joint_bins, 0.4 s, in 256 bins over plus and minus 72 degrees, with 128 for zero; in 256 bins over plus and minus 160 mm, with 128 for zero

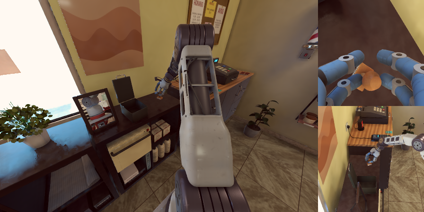R joints 39 41 80 42 44 -34, 930 -371 129, 55 14 -82, 73 -55 40, 15, tips 18 -16 146, 18 16 146, -18 19 147, -18 -19 148. Torso joints 408. Camera 282 134 519, 66 -52 -54, -62 -78 0

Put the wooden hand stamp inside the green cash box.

118 118 136 126 130 130 33 128 128 128 128 128 128 128 126 128 128 130 127 128
